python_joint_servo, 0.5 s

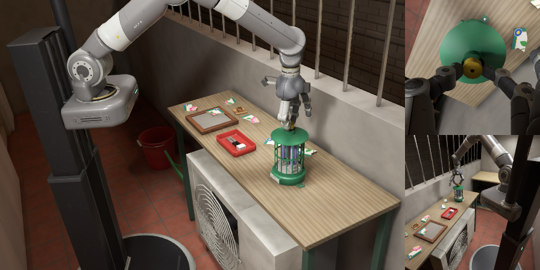R joints 6 48 9 80 -26 61 -70, 710 -8 233, 0 -1 -100, 52 85 0, 25, tips 0 -26 175, 30 94 177, 0 23 177, -30 95 176. Torso joints 906. Base. Camera 517 -1191 883, -8 86 -50, 99 4 -10
arm.servo_j([0.113, 0.846, 0.162, 1.394, -0.449, 1.064, -1.214])
arm.gripper.move(0.025)
arm.move_thumb(0.000, -0.026, 0.175)
arm.move_index(0.030, 0.094, 0.177)
arm.move_middle(0.000, 0.023, 0.177)
arm.move_ring(-0.030, 0.095, 0.176)
torso.move(0.906)
base.move(0.000, 0.000, 0.000)

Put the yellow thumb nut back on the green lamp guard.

arm.servo_j([-0.042, 0.842, -0.077, 1.396, -0.216, 1.057, -0.266])
arm.gripper.move(0.011)
arm.move_thumb(0.000, -0.012, 0.170)
arm.move_middle(0.000, 0.002, 0.169)
